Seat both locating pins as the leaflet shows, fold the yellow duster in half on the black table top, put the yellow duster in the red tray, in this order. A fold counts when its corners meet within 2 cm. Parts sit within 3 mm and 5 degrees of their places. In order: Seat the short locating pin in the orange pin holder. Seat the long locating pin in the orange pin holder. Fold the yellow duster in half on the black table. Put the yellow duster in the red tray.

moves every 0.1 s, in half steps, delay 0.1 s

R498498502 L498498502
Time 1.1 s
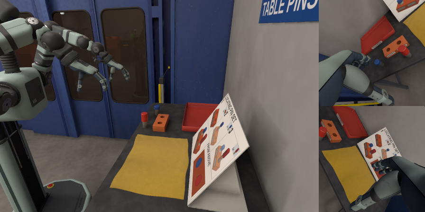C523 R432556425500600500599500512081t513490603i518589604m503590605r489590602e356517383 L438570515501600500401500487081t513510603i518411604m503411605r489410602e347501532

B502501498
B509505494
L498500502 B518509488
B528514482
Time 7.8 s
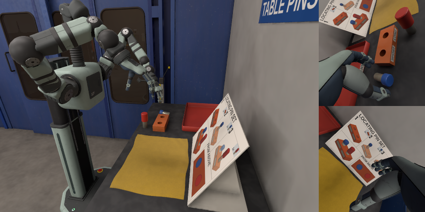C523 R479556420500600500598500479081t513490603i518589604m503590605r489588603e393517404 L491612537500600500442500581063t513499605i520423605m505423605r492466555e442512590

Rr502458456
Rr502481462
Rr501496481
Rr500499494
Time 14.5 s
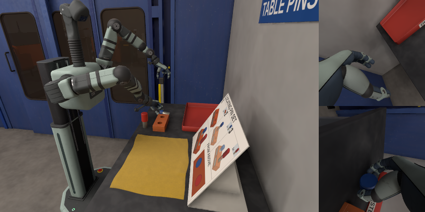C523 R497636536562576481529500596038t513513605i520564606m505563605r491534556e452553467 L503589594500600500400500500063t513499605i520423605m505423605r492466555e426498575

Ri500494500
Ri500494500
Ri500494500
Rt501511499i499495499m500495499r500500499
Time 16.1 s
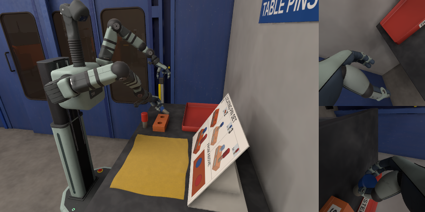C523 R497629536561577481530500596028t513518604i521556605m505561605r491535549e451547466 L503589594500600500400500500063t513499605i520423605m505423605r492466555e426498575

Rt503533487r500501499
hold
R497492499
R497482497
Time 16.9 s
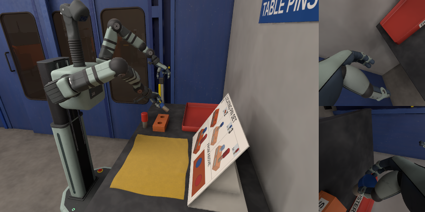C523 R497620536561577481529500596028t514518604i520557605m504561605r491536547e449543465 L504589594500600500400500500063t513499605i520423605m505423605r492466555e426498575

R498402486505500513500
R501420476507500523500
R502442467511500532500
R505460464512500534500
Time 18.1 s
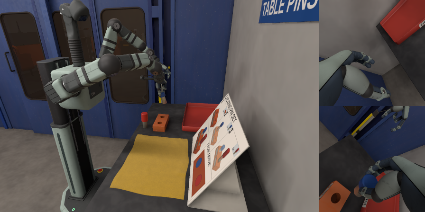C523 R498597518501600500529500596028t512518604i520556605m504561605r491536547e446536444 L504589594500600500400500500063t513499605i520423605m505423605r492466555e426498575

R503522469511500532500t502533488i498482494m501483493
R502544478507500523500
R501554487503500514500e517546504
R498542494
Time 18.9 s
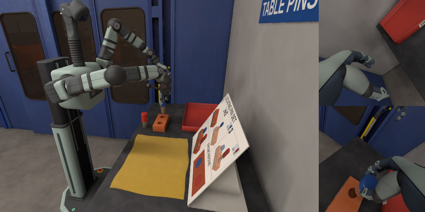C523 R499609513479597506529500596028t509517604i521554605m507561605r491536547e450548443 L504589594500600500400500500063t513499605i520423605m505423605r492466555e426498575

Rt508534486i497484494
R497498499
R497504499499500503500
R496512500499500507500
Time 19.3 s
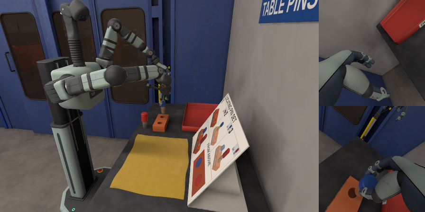C523 R499609513478597506529500596028t511518604i521555605m507561605r491536547e450548443 L504589594500600500400500500063t513499605i520423605m505423605r492466555e426498575

R496518500498500512500
R496522500497500510500
R496518500500500504500t507534487
R497514499501500502500
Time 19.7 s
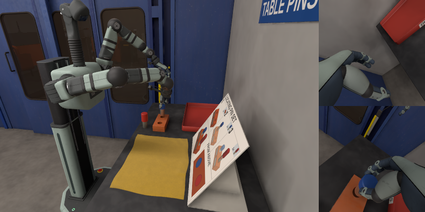C523 R499614513472596505529504596028t511518604i522555605m507561605r491536547e451550447 L504589594500600500400500500063t513499605i520423605m505423605r492466555e426498575

R497512497
R497510499
R497510499
R497514499
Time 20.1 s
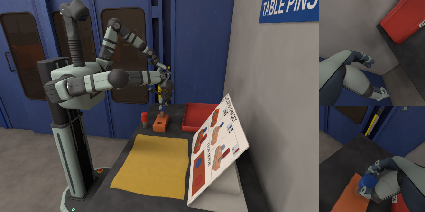C523 R499617513471596505529504596028t513518604i522555605m507561605r491536547e452552447 L504589594500600500400500500063t513499605i520423605m505423605r492466555e426498575

R497522497
R497524497
R497520497
R497514497
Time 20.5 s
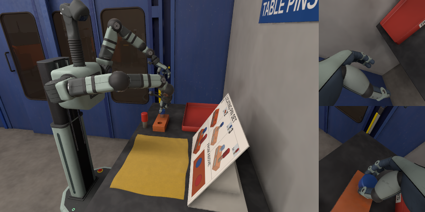C523 R499622513471596505529504596028t513518604i522555605m507561605r491536547e452555447 L504589594500600500400500500063t513499605i520423605m505423605r492466555e426498575

R497506499
hold
hold
hold
R495502498t503522494i497489497m499489496 L497498493
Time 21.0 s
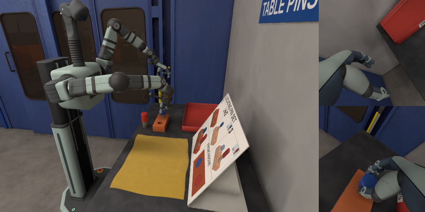C523 R499624513471596505529504596028t513518604i522555605m507561605r491536547e452556448 L503589594500600500400500500063t513499605i520423605m505423605r492466555e426498575

Rt501504500i499498500m500498500 L495500487500504500500e509502484
Rt500499500i500501500m500501500 L491500478500508500500e512502471
R497502497 L487502468500512500500e514500466
Ri500501500m500501500 L483504457500516500500e513500462
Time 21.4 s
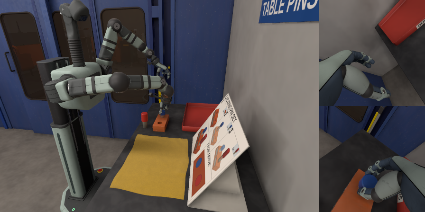C523 R498624513471596505529504596031t513515605i521556606m506561605r491536547e452556447 L503589592500600500400500503063t513499605i520423605m505423605r492466555e427498572

R497498499t500499500i500502500m500501500 L480506450500520500500e513502458
R497490499t500496500i500505500m500504500 L478508440500522500500e515504451
R497476499500502500500t500493499i500509499m500509500r500499503 L478510435499524498500e515506446
R496452495t500492500i499511500m499511501r500499504 L478510434500526500500e511506457
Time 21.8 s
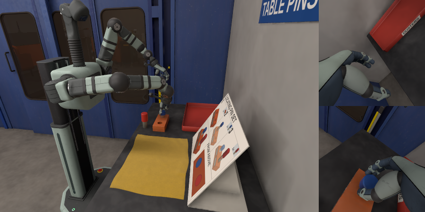C523 R498624513471596505529504596033t513515604i522557606m507563605r491536547e452556448 L500590583500600500401500514063t513499605i520423605m505423605r492466555e429498563

R493436488500506500500t499492500i499512500m499511500r500499504 L475510432500526500500e501502471
R489438468497516497500t499495500m499506500r500499505 L475508432498526501500e498500479
R486452445494528496500m500502500r500499504 L476508434498524501500
R484466433494534496500t500499500i499501500m500499500 L477508432500524500500
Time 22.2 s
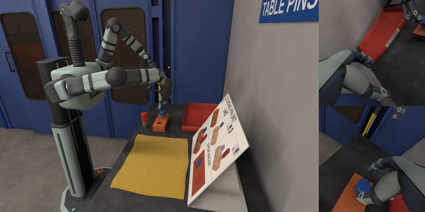C523 R498613510472596506535505594055t513506604i521571605m506576605r491535552e450549442 L495593567500600500406500535063t513499605i520423605m505423605r492466555e429498555

R483476431494534496500t500501500m500498500r500500502 L477508432500526500500
R484478433494534496500t500501500m500497500e465492430 L478508434500526500500
R484480433494536496500 L476510436500526500500
R484480433493536494500 L476510436500526500500
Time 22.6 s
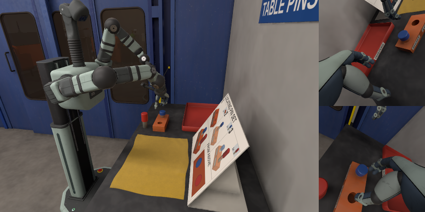C523 R495607496477597508558507581055t513506604i520573605m506574605r491534555e443545425 L491595553500600500414500552063t513499605i520423605m505423605r492466555e428499550

R485478435493534494500 L476508436499526498500
R485478435494534496500 L476510436499524498500e502502488
R485480435494534496500 L478510435498524501500
R486480432494536496500 L478510435498526501500
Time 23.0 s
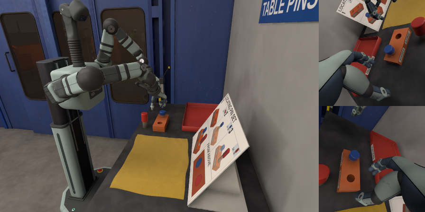C523 R493602481483598509577507563054t513506604i520573605m506573605r491534555e434542413 L487598539501600500426500567063t513499605i520423605m505423605r492466555e427499546

R486480432492536497500e462494466 L478510435500526500500
R485480435492534497500 L476508436500526500500
R485480435493534494500 L476508434500526500500e506504493
R485480437493536494500 L476510436500524500500e509500505
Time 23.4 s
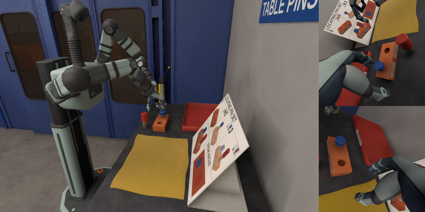C523 R491599468488599508590507543054t513506604i520573605m506573605r491534555e426540405 L483600526500600500438500578063t513499605i520423605m505423605r492466555e427501541

R485478437494536496500 L477510438498524501500e513502512
R485480437492536497500 L477510438498526501500e519504516
R485480437492534497500 L479508437499526498500e520506507
R485480437494534496500 L481508441499524498500e518508497
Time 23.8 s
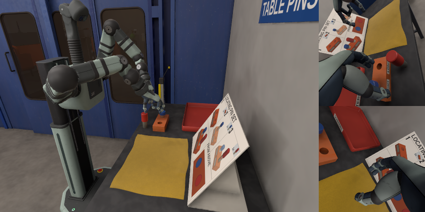C523 R488595454494600506598505518054t513506604i520573605m506573605r491534555e418538401 L479602512500600500454500589063t513499605i520423605m505423605r492466555e429501543

R483480438493534494500 L481508447500522500500e518512491
R486482445494532496500e474476500 L482506455500518500500e518510497
R488484455495526498500e476468505 L487504467500512500500e519508505
R493488471495518498500e485476506 L492502480498508501500
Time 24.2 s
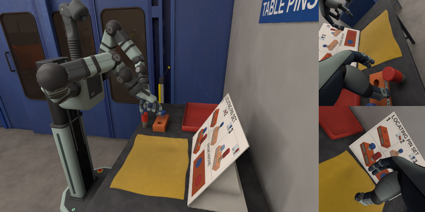C523 R486590439499600502599501490054t513506604i520573605m506573605r491534555e412535398 L475604498500600501471500596063t513499605i520423605m505423605r492466555e432502542

R496492484497510497500e493488503 L494502490498506501500
R497494493497506499500 L497500497
hold
hold
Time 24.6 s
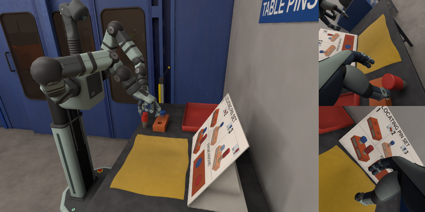C523 R485589434500600500598500480054t513506604i520573605m506573605r491534555e409531399 L474605495500600500476500597063t513499605i520423605m505423605r492466555e434503543

hold
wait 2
R498500505
R499500507 L500500504
L500500506
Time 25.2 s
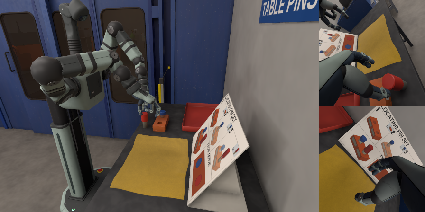C523 R485589434500600500598500480054t513506604i520573605m506573605r491534555e409531399 L474605495500600500475500597063t513499605i520423605m505423605r492466555e434503543

hold
hold
hold
L498506501t500498500i500504500m500503500
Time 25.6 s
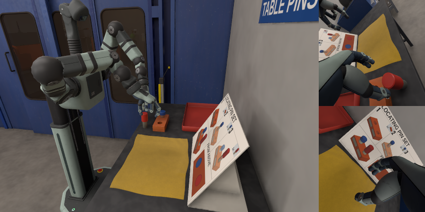C523 R485589434500600500598500480054t513506604i520573605m506573605r491534555e409531399 L474605495500600500475500597063t513499605i520423605m505423605r492466555e434503543

L499516503t500496500m500505500
R499498503 L500532504m500504500
L499544507t500492500i500505500m500504499r500500499
L498550505t499500500i500501500m500501500r500501500
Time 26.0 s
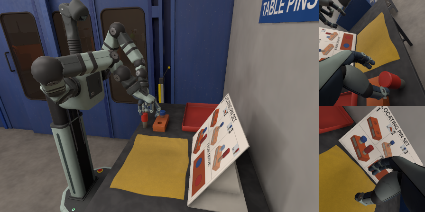C523 R485589434500600500598500480054t513506604i520573605m506573605r491534555e409531399 L474610495500600500475500597056t513495605i520427605m505427605r492466555e437505542

L498550505t500499500
L500538504t500502500r500500501
L500524504i500499500
L499510503
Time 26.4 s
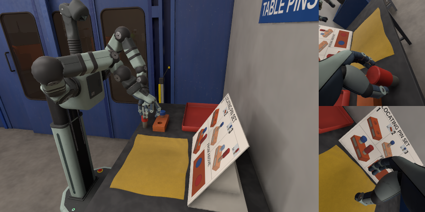C523 R485589434500600500598500480054t513506604i520573605m506573605r491534555e409531399 L474619496500600500475500597054t513494605i520428605m505427605r492466556e444510540

hold
hold
Lt500499500i500503500m500502500
Lt500496500i500506500m500505500
hold
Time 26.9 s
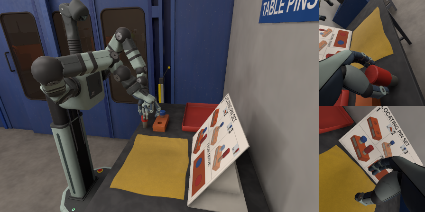C523 R485589434500600500598500480054t513506604i520573605m506573605r491534555e409531399 L474620496500600500475500597054t513494605i520428605m505428605r492466556e445511539

Lt500496500i500505500m500505500
Lt500496500i500505500m500505500
Lt500496500m500505500
Lt500496500i500505500m500505500
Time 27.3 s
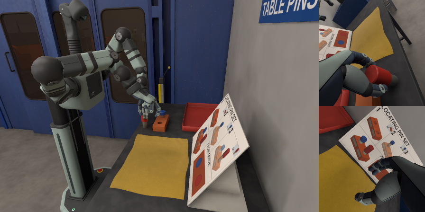C523 R485589434500600500598500480054t513506604i520573605m506573605r491534555e409531399 L474620496500600500475500597043t513490605i520435605m505434605r492466556e445511539

Lt500496500i500504500m500505500
Lt500496500i500504500m500505500
Lt500495500i500499500m500500499
Lt500495499i500502500m500502499r500500499
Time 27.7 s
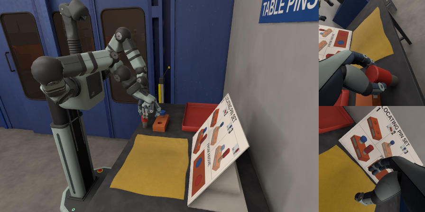C523 R485589434500600500598500480054t513506604i520573605m506573605r491534555e409531399 L474620496500600500475500597035t513486605i520439605m505439606r492466556e445511539

Lt501484496i499507498m500508497r500500498
Lt502475493i499514497m500514496r500500497
Lt502472491i499515496m499516495
Lt502472491i498516496m499516495r500500498
Lr500500498
Li498515496r500500498
L499490503t503471490r500500498
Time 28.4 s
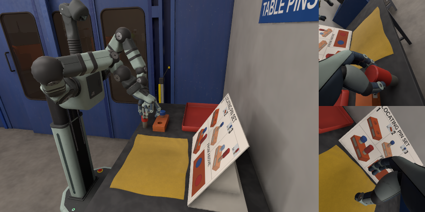C523 R485589434500600500598500480054t513506604i520573605m506573605r491534555e409531399 L474620496500600500475500597030t513483604i520440605m505440605r492466553e445511539

L501478504
L511456500r500500498
L525440497
L551438492
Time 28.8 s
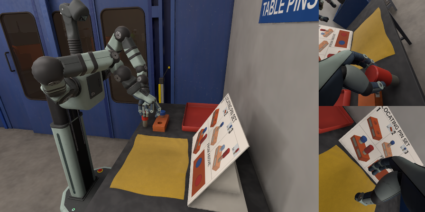C523 R485589434500600500598500480054t513506604i520573605m506573605r491534555e409531399 L475616496499600500475500597030t513483604i520440605m504440605r492466550e443509540

L575452489r500499498
L582468489
L570482491
L543494495
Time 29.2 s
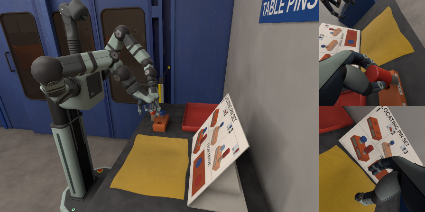C523 R485589434500600500598500480054t513506604i520573605m506573605r491534555e409531399 L489607494499600500475500597030t513483604i520440605m504440605r492465548e444509543

L519502499r500499499
L503502501
hold
hold
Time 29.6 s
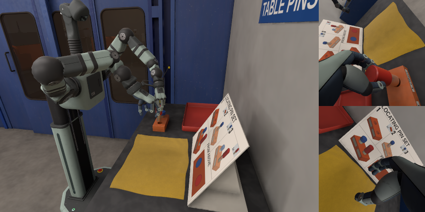C523 R485589434500600500598500480054t513506604i520573605m506573605r491534555e409531399 L496607493499600500475500597030t513483604i520440605m504440605r491464547e448512544

hold
L500500500
L503506497501500497500
L501508497
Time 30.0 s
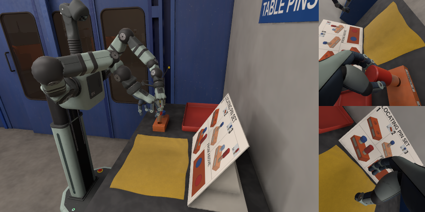C523 R485589434500600500598500480054t513506604i520573605m506573605r491534555e409531399 L496608493500600500475500597030t513483604i520440605m504440605r491464547e449513543

L500508500
L499508503
L497508503t501472491
L497510503
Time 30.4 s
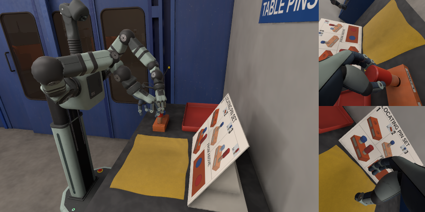C523 R485589434500600500598500480054t513506604i520573605m506573605r491534555e409531399 L497610492501600501475500597030t513483604i520440605m504440605r492464547e450514542

L497512503
L499516503
L498522501
L498522501
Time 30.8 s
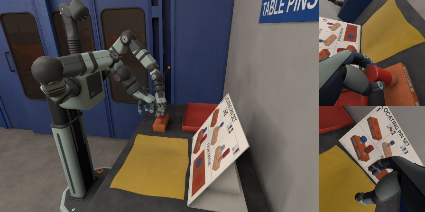C523 R485589434500600500598500480054t513506604i520573605m506573605r491534555e409531399 L497615492501600501475500597030t512483604i520440605m504440605r492464547e452516541

L498514501
L496504501
hold
hold
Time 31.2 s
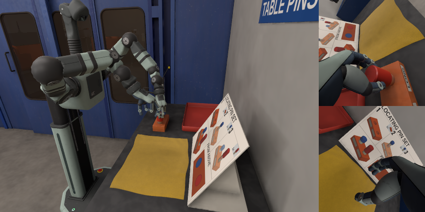C523 R485589434500600500598500480054t513506604i520573605m506573605r491534555e409531399 L497618492501600500475500597030t512483604i520440605m504440605r491464547e453518541

hold
Lt503466487i498517495m500517493e511508511
R499498503 Lt503465486i498518494m500518492e519510537
Le529514562
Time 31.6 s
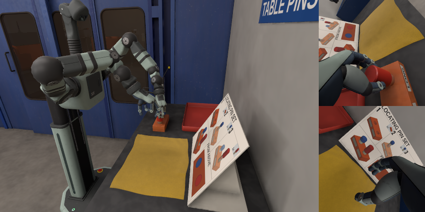C523 R485589434500600500598500480054t513506604i520573605m506573605r491534555e409531399 L497618492501600501475500597030t512483604i520441605m504440605r491464547e453518541

L499502503e533520566
Lt504465486e532524563
L498502501e531530561
Le529536557
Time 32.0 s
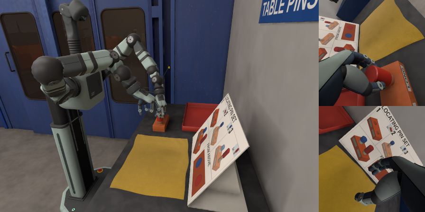C523 R485589434500600500598500480054t513506604i520573605m506573605r491534555e409531399 L497618492501600501475500597030t512483604i520441605m505441605r491464547e459521555

Le528540553
Le528546549
Rt500502500m500499500 L498504501t503468489i498516495m500515494e526548543
R497500499t500505500i500496500m500496500 Lt501485497i499507499m500507498e518536529
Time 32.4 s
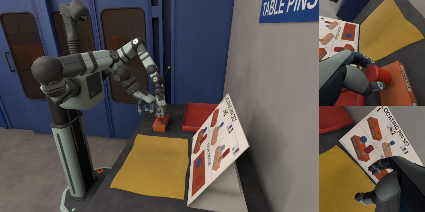C523 R485589434500600500598500480054t513506604i520573605m506573605r491534555e409531399 L497618492501600501475499597030t512483604i520441605m505441605r491464547e464528566

R499500496t500509500i500493500m500492500 Lt500500499i500499500m500500501
R498502490t500511500i500490500m500490500 Lt500501500m500499500
R496504484t500511500i500489500m500489500 Li500499500
R495506476t500505500i500497500m500498500 L499494503t500499500i500499500m500499499
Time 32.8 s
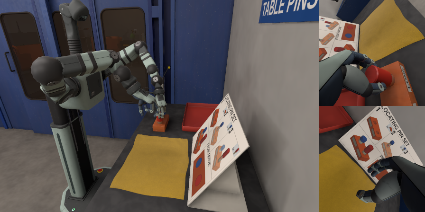C523 R485589434500600500598500480044t513512604i520568605m506568605r491534555e409531399 L497618492501600501475500597033t512486604i520440605m505440605r491464547e466532570

R495508472t500498500i500499500m500499500 L497482503t500500499i500498500m500498500
R493508466t500499500i500498500m500498500 L497460499499498498500t500504500i500495500m500494500r500501501
R492510460t500501500i500498500m500498500 L498442494499494498500t500507500i500491500m500491500r500501504
R492512454t501515497i499492498m499493498r500500499 L497444486500484500500t500510500i500488500m500489500r500501505
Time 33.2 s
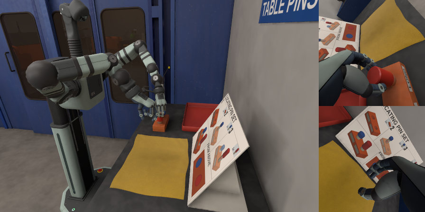C523 R484591427500600500598500480032t513517604i520561605m506562605r491534555e405534395 L497615492501600501475500597038t512488604i520438605m505437605r492464547e465530571

R492516449t500501500i500498500m500498500r500499500 L496460474500472500500t501509500i500488500m500489500r500500505
R494516447t500501500i500499500m500499500 L498478468500464500500t500505500i500493500m500494500r500501505
R492514447t501508498i500495499m500495499r500500499 L497488467500464500500t500501500
R492514449t500499501i500501500m500500501r500501500 L498494468500464500500
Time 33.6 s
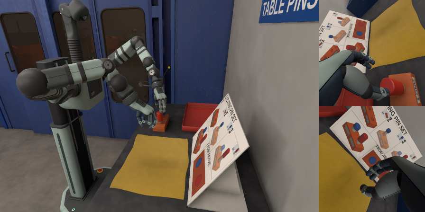C523 R483594418500600500598500480021t513524603i519557605m505557605r491534555e400539391 L497606488501600500461500592059t512497604i520425605m505426605r492465552e461524567

R493512451 L498494468498464501500r500500501
R493514451m500503501r500500501 L498494468498464501500
R492514449 L498494468499464498500e494500447
R492514449 L496496469501462497500
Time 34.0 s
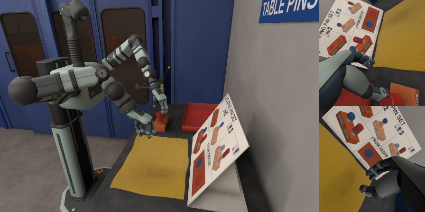C523 R482598405500600500598500480023t513522604i519558605m505557606r491534555e395544388 L497605480500600500435500576060t512497604i520424605m505425605r492466555e460522557

R491514450t500499500 L496496469500462500500
R491514452 L498496468500464500500
R493512455 L499496470500464500500
R495510461 L498496468500464500500
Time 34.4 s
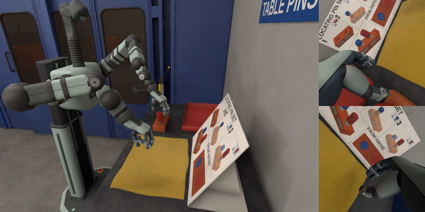C523 R481601393500600500598500480024t513521605i519558605m505558605r491534556e391548386 L497604473500600500416500555060t512497604i520424605m505425605r492466555e457522544

R495508465 L498494468500464500500
R496506474 L496496474500468500500
R496506480 L495496478500472500500
R497504486 L498496484499478498500
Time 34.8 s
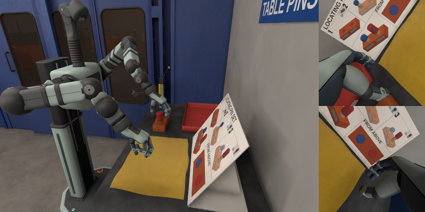C523 R480603386500600500598500480024t513521605i519558605m505558605r491534556e389550385 L497603466500600500406500534060t512497604i520424605m505425605r492466555e453524531

R497500493 L498498490499486498500e498518475
L499498496e506516489
R499498503 L501498502500498500500
L499498503
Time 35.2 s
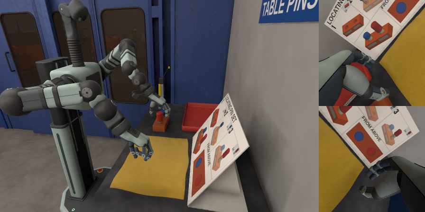C523 R480604382500600500598500480025t513521605i519558605m505558605r491534556e389551385 L497603462500600500402500521060t512497604i520424605m505425605r492466555e452526526

hold
hold
hold
B502500500
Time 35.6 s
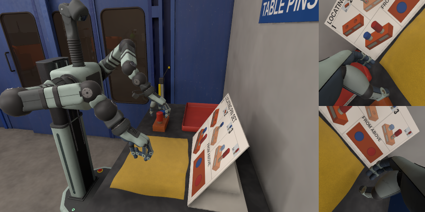C523 R480604382500600499598500480025t513521605i519558605m505558605r491534556e389551385 L497603462500600500402500520060t512497604i520424605m505425605r492466555e452527525

B510500499
B523499499
B533499498
B537499498
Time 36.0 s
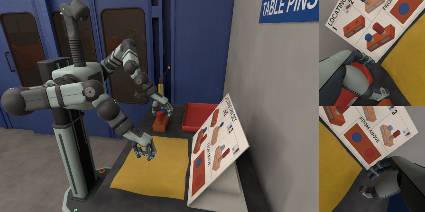C523 R485603381500600499598499480025t513521605i519558605m505558605r491534556e393551384 L501602461501600500402501521060t512497604i520424605m505425605r492466555e456527524

B532499498
B521499499
R487490505501500497500
hold
